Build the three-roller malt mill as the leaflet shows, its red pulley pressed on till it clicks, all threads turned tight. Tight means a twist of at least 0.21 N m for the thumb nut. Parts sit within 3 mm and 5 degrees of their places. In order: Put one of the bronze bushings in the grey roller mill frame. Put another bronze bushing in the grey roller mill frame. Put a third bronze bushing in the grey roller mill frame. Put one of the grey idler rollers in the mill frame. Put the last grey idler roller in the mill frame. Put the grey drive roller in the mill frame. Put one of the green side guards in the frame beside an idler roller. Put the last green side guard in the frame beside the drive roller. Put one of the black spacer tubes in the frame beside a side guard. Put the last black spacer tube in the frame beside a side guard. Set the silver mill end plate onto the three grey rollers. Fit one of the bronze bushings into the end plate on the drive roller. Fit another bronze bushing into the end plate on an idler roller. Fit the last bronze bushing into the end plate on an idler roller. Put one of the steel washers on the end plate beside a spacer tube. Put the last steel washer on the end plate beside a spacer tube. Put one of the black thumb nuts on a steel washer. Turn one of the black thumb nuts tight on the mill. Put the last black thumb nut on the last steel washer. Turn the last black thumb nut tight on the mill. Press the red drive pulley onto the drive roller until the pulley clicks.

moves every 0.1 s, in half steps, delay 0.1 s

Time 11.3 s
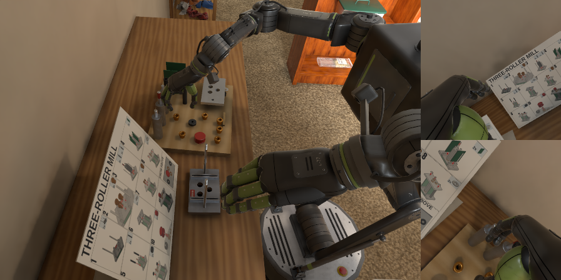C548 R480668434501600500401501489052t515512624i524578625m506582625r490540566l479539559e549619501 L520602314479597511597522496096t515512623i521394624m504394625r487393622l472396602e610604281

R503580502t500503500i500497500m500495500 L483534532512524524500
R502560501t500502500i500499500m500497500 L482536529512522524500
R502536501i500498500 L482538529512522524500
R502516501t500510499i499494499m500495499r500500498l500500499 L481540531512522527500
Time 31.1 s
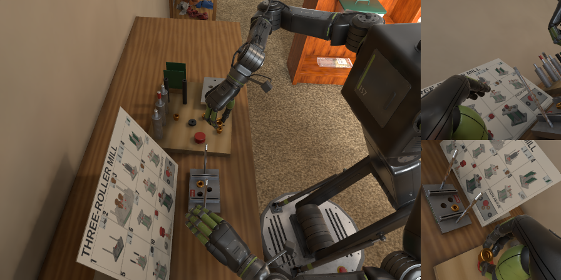C548 R511669421499600502417500444015t515532624i524564625m506560624r490543556l478541551e555622509 L503681338446560559549579463096t515512623i521394624m504394625r487393622l472396602e612665302

R490446411506506505500t501516495
R488464405506506505500t501517494i498488496
R489484400506506505500e461486391
R488506402508506506500e470494388
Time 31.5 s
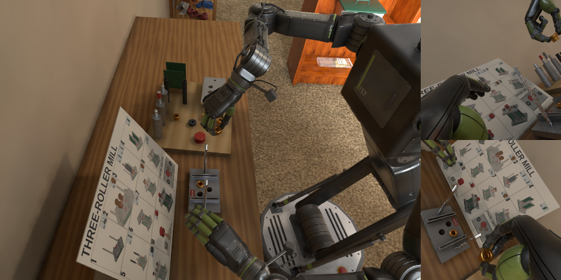C548 R509659401497600507415501448015t515532624i524564625m506560624r490543556l478541551e544617490 L503681337446560559549579463096t515512623i521394624m504394625r487393622l472396602e612665302

R489538413508504506500t502518493m500493497e482510400
R491564430505504504500t503521492i497486495m500492496
R494584452502504504500t503524491i497485495m500491496
R498596470500502503500t503526490i497483494m500490495
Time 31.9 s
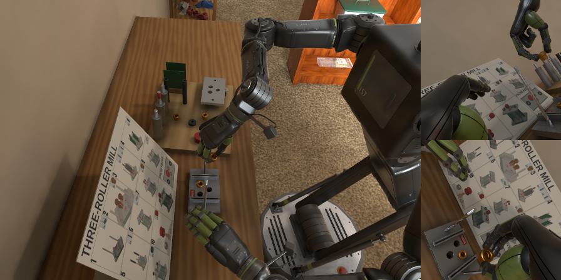C548 R506669383494599513413501451014t515533623i524564625m505560624r490543556l478541551e540618468 L503681337446560559549579464096t515512623i521394624m504394625r487393622l472396602e612665302

R499600484t503526489
R501598493t503525490e510548480
R500578500500500503500t503524490i497484494m500491496
R502552501t502523491m500492497
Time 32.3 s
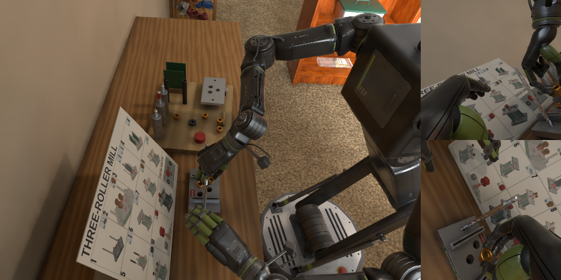C548 R506690379494599513413501451014t515533624i524564625m505560623r490543556l478541551e542630461 L503681337446560559548579463096t515512623i521394624m504394625r487393622l472396602e612665302

R503528502t502520493i498486495m500494498
Rt501514495i498488496m501496498l500501500
R502498504m501496498
Rt501513496
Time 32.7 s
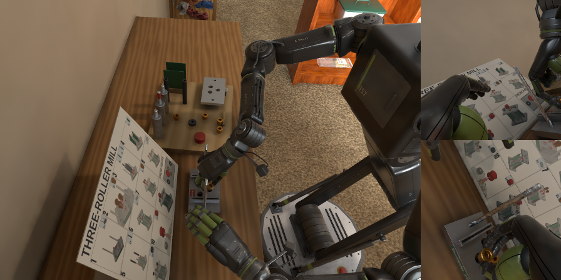C548 R506696379493599513413500451015t515532624i524564625m506560624r490543556l478542551e543633460 L503681337446560559548579463096t515512623i521394624m504394625r487393622l472396602e612664302

Rt501515496m500496499
Rt502517494m500495498
R500500503t502519493i498488496
R500504503t503518494
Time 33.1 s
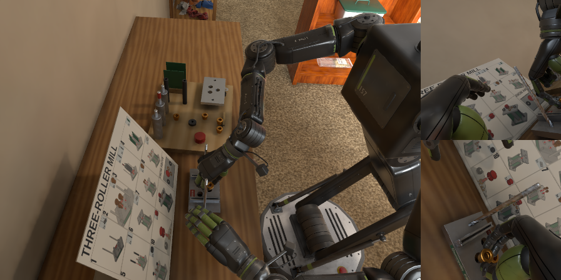C548 R506696379493599513413500451015t514532624i523564625m506560624r490543556l478542551e543633460 L503681337446560559548579463096t515512623i521394624m504394625r487393622l472396602e612664302

R502506501
R502504501
R502504501
hold
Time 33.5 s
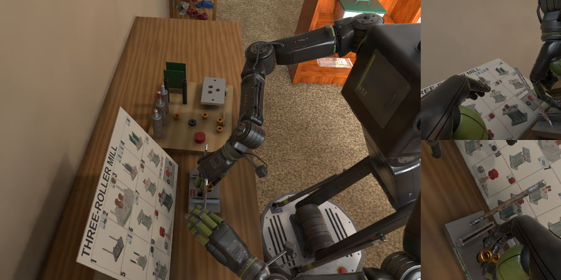C548 R505697379493599513413500451015t514532624i523564625m506560624r490543556l478542551e543634460 L503681337446560559548579463096t515512623i521394624m504394625r487393622l472396602e612664302

R504500501
R504500498
R504500498
R503500500
